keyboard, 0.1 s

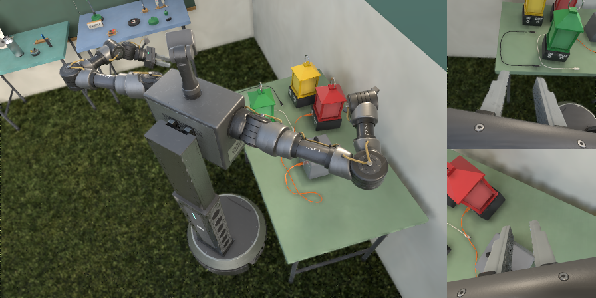R 451 965 840, 34 78 52, 82 2 -57, 23. L -426 950 1311, 83 54 14, 10 10 -99, 33. Base. Camera 1374, -10 80 59, 99 13 0

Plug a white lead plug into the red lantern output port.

B 27 0 -0.1
